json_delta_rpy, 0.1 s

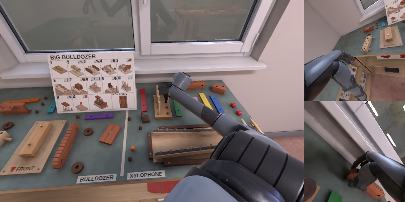R 516 -676 35, 12 -36 -93, 68 -65 34, 18, tips 17 22 124, 26 70 125, 6 43 75, -13 40 67. L 446 391 241, 0 0 -100, -100 0 0, 96, tips 17 13 122, 29 -106 123, 6 -107 125, -18 -107 121. Base. Head -44 42. Camera 110 -58 555, 53 -52 -67, -70 -72 0

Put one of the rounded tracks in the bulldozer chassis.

{"right": {"thumb": {"thumb_x": 0.0, "thumb_y": 1.4, "thumb_z": 0.0}, "index": {"index_x": 0.0, "index_y": -1.1, "index_z": -0.1}}}
